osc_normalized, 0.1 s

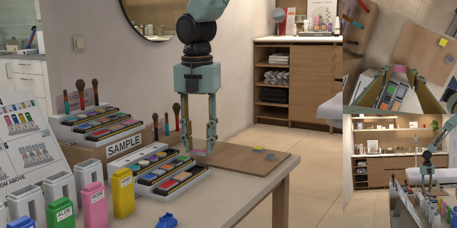R 738 -190 60, 1 0 -100, -97 -26 -1, 51. Camera 93 798 455, 58 -77 -25, -81 -59 -5

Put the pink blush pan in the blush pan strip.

[-0.016, 0.039, 0.032, 0.005, -0.011, 0.162, 0.55]
